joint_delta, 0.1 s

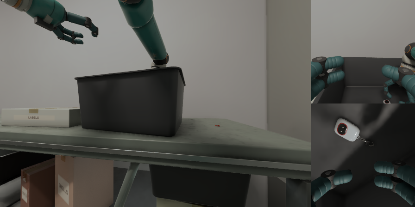R joints 141 10 124 88 78 89 -47, 552 -325 88, 15 27 -95, -96 26 -8, 30, tips 0 -24 129, 12 23 131, -12 23 130. L joints 97 37 -36 92 -112 34 -79, 608 -122 340, 47 -88 1, -88 -47 -1, 53, tips 0 36 134, 12 -35 134, -12 -35 135. Torso joints 429. Camera 171 -59 102, 76 -65 1, -65 -76 0

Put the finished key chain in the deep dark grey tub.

R536514476480483527516501t500500500i500500500m500500500 L500500500499501500499501t500501499i500500500m500499500
